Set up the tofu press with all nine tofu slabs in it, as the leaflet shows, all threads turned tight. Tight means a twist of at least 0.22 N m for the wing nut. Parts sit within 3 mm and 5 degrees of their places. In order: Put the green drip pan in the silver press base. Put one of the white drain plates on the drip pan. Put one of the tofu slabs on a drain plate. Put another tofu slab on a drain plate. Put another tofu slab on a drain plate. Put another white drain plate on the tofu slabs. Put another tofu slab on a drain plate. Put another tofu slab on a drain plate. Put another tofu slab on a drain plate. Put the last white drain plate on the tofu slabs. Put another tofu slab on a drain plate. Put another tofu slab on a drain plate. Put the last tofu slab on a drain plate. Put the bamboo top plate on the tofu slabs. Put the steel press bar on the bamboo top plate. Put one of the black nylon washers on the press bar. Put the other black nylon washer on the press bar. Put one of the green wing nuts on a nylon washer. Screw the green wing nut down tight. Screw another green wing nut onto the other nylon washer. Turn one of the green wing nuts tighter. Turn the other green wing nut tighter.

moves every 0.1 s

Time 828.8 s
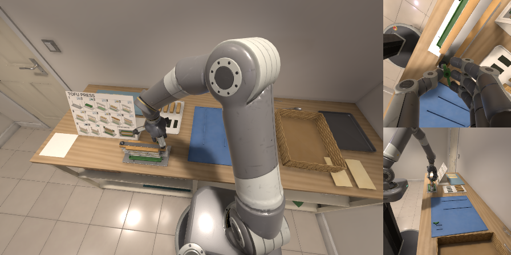C555 R458673351499600500459500591014t500480676i530514677m500517679r470516677e521541307 E510555

R505514491
R503514493
R501510497m500496499r500500501
R501508499
R501507499
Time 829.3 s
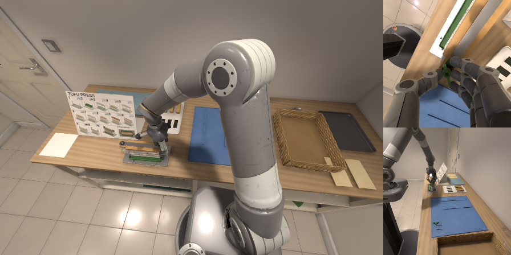C555 R460679348499600500459500591014t500480676i530514677m500518679r470516678e520542309 E510555

Rt500502499
Ri500501501
Rt500501500
Rm500496499
Rt500501500m500497499
Rt500501500m500499500
R501500500501499500500t500499500m500501500r500501500
R501499499504499501500t500498500i500502500m500502500r500503500
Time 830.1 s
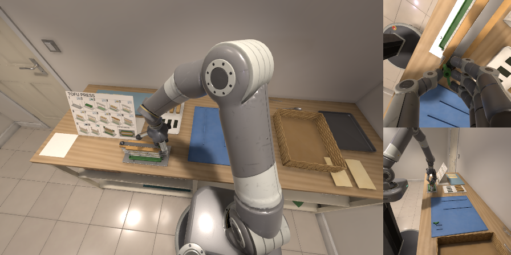C555 R460680348499600501459499591015t500480676i530515678m500518679r470516678e520542309 E510555

R501498499506500502500t500496500i500504500m500504500r500504500
R500497499506500503500t500495500i500505500m500505500r500505500
R498497499505500503500t500488500i500513500m500512500r500512500
R488498500t500486500i500516500m500514499r500515500
R476499503
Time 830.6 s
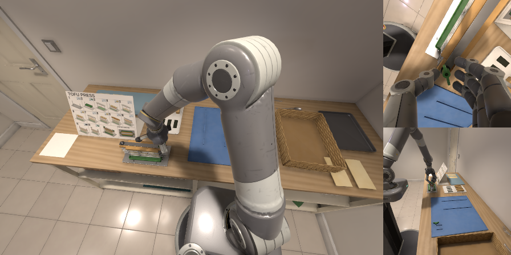C555 R457679348495599509459489590036t500470676i530527678m500529679r470527678e519540304 E510555

R475500513
R481500524m500502500
R495500531e500512517
R508500530t500501499e507508515
R519500522t500502499e513501508
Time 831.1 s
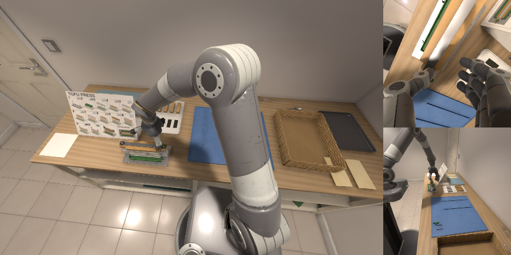C555 R451679360496600509459490591050t500461676i530534678m500535678r470534678e517546312 E510555

R528500511t500502499e516496501
R529500496t500502500
R524500482
R511500473
R498500470t500498501
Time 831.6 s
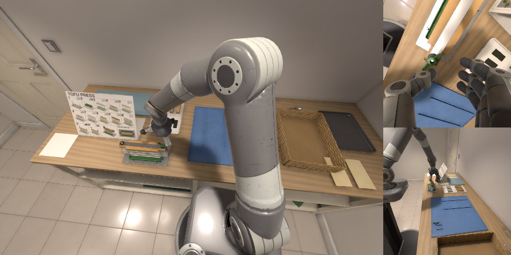C555 R462679356495599509459489591046t500466675i530534678m500535678r470534678e522541308 E510555

R485501476
R476500486t500497501
R472501499t500497500
R473500512
R483500522
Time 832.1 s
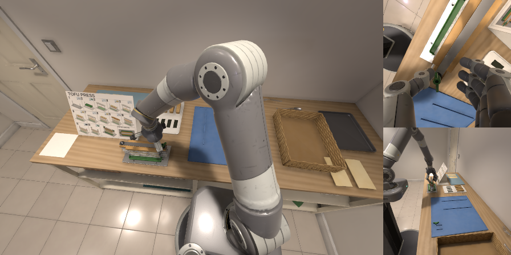C555 R451679352496599509458490590051t500461676i530534678m500535678r470534678e516543308 E510555

R496500528
R511500527
R522500521t500503500
R528500508t500504499
R530500494
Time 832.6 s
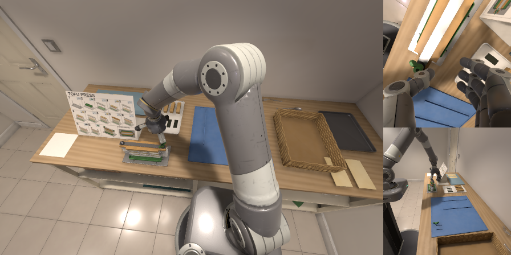C555 R456679363495599509459490591049t500463676i530534678m500535678r470534678e519545312 E510555

R523501481t500502500
R512501472
R497500471t500499501
R484500475t500498501
R475500487t500497501
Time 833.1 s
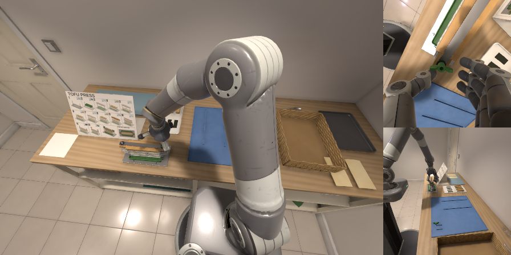C555 R459679351495599510459489590046t500465676i530534678m500535678r470534678e520540305 E510555

R472500499t500497500
R475500513
R482500522
R496500528e501511516
R510500528e509507514
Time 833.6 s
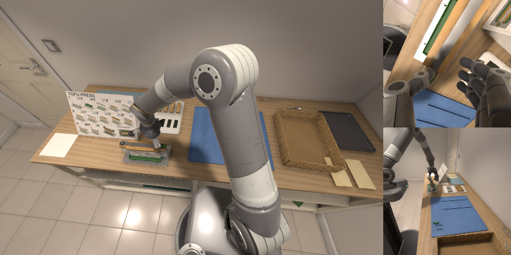C555 R449679357496599509459490590051t500460676i530534678m500535678r470534678e515545311 E510555

R523500520
R529500508t500503500
R529500494501500500500t500503500
R524501481
R511501473
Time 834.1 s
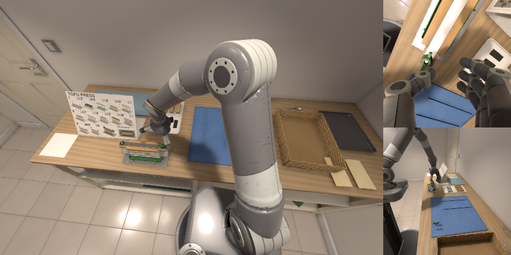C555 R462680359495599510459489591046t500465676i530534678m500535678r470534678e522542309 E510555

R498500471t500498500
R484500476
R475500486
R472501500t500498500
R474501513t500498500
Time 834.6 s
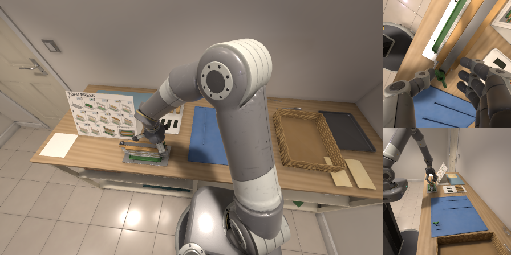C555 R453680350496599510459489590049t500463676i530534678m500535678r470534678e517542307 E510555

R484500523
R496499528
R511500526t500502500
R522500520
R528500508t500503500
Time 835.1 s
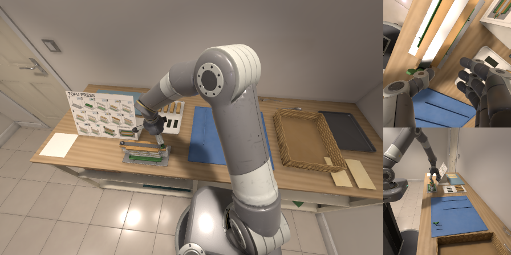C555 R454680362496599510459489591050t500462676i530534678m500535678r470534678e517546312 E510555

R530500494t500502500
R523501480t500501500
R511500472
R496500471t500499500
R484501476t500498500
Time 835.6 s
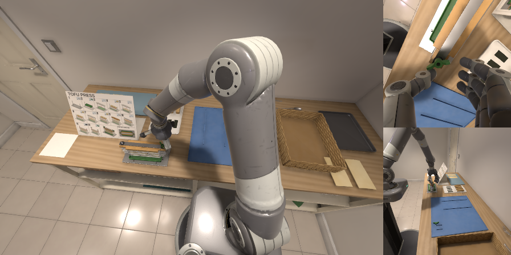C555 R461680353495599510459489591046t500465676i530534678m500535678r470534678e521540306 E510555

R475501487
R472500499
R476500514t500498501e490513514
R483500524t500499500
R497500528
